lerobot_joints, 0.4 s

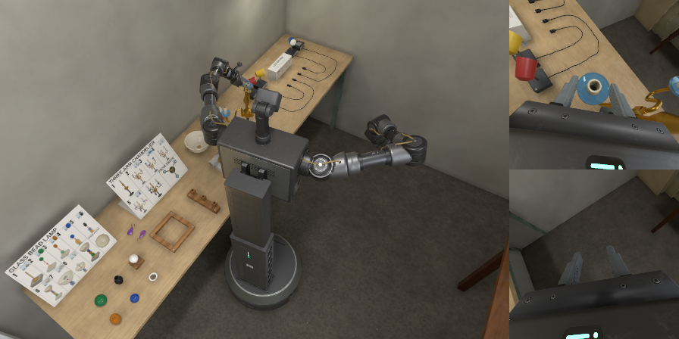R joints 116 63 -126 120 -67 -36 -9, 538 -481 328, 57 -29 -77, -47 -88 -1, 46. L joints 85 38 -101 32 -46 48 -132, 733 422 279, 42 -59 -69, -80 -59 3, 57. Torso joints 937. Base. Camera -828 -419 1752, 52 28 -80, 43 -90 -4
{"right_j1.pos": 115.7, "right_j2.pos": 62.8, "right_j3.pos": -126.0, "right_j4.pos": 120.5, "right_j5.pos": -66.7, "right_j6.pos": -35.7, "right_j7.pos": -9.0, "right_grip.pos": 42, "left_j1.pos": 84.5, "left_j2.pos": 38.5, "left_j3.pos": -101.0, "left_j4.pos": 31.8, "left_j5.pos": -46.4, "left_j6.pos": 47.6, "left_j7.pos": -131.5, "left_grip.pos": 52, "t1.pos": 937.2, "forward.pos": 0.0, "left.pos": 0.0, "turn_left.pos": 0.0}

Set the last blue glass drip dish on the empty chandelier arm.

{"right_j1.pos": 115.7, "right_j2.pos": 62.9, "right_j3.pos": -126.0, "right_j4.pos": 120.6, "right_j5.pos": -66.7, "right_j6.pos": -35.7, "right_j7.pos": -8.9, "right_grip.pos": 42, "left_j1.pos": 80.8, "left_j2.pos": 35.4, "left_j3.pos": -104.7, "left_j4.pos": 25.5, "left_j5.pos": -40.9, "left_j6.pos": 52.8, "left_j7.pos": -130.2, "left_grip.pos": 69, "t1.pos": 937.3, "forward.pos": 0.0, "left.pos": 0.0, "turn_left.pos": 0.0}
